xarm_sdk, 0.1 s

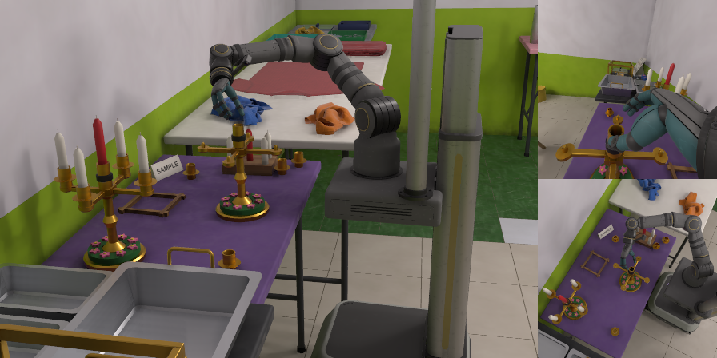R 412 192 997, -59 33 -74, 31 94 17, 48, tips 13 9 104, 20 69 105, 6 70 105. Camera -139 1783 1460, 26 -89 -36, -96 -27 -4
arm.set_servo_cartesian([412.3, 192.0, 996.9, 167.1, -40.6, 170.2])
arm.set_gripper_position(505)
arm.move_thumb(13.1, 8.9, 104.2)
arm.move_index(19.6, 69.2, 105.2)
arm.move_middle(5.8, 69.6, 104.9)

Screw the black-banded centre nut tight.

arm.set_servo_cartesian([410.3, 193.6, 999.2, 165.3, -30.5, 186.7])
arm.move_thumb(13.1, 8.7, 104.1)
arm.move_index(19.5, 69.4, 105.2)
arm.move_middle(5.8, 69.8, 104.9)
